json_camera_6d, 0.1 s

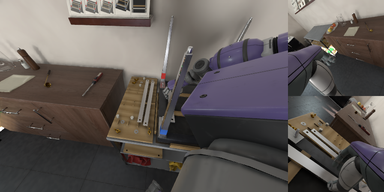R 167 4 583, 1 65 76, -99 -9 9, 34, tips 15 22 125, 23 71 125, 6 71 126, -10 40 66. L -518 85 -167, 0 71 71, 77 45 -46, 96, tips 15 12 123, 21 -106 124, 4 -106 125, -13 -107 122. Base. Head -50 45. Camera 522, 0 -71 -71
{"right": {"position": [0.167, 0.004, 0.583], "rotation": [-0.122, 0.752, -0.648, -0.992, -0.088, 0.086], "gripper": 0.034, "thumb": [0.015, 0.022, 0.125], "index": [0.023, 0.071, 0.125], "middle": [0.006, 0.071, 0.126], "ring": [-0.010, 0.040, 0.066]}, "left": {"position": [-0.518, 0.085, -0.167], "rotation": [0.644, -0.542, 0.540, 0.765, 0.455, -0.456], "gripper": 0.096, "thumb": [0.015, 0.012, 0.123], "index": [0.021, -0.106, 0.124], "middle": [0.004, -0.106, 0.125], "ring": [-0.013, -0.107, 0.122]}, "base": [0.000, 0.000, 0.000], "head": [-0.872, 0.787]}

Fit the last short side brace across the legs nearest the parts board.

{"right": {"position": [0.167, 0.009, 0.590], "rotation": [-0.122, 0.752, -0.648, -0.992, -0.087, 0.086], "gripper": 0.034, "thumb": [0.015, 0.022, 0.125], "index": [0.023, 0.072, 0.125], "middle": [0.006, 0.071, 0.126], "ring": [-0.010, 0.040, 0.065]}, "left": {"position": [-0.518, 0.085, -0.167], "rotation": [0.644, -0.542, 0.540, 0.765, 0.455, -0.456], "gripper": 0.096, "thumb": [0.015, 0.012, 0.123], "index": [0.021, -0.106, 0.124], "middle": [0.004, -0.106, 0.125], "ring": [-0.013, -0.107, 0.122]}, "base": [0.000, 0.000, 0.001], "head": [-0.871, 0.787]}
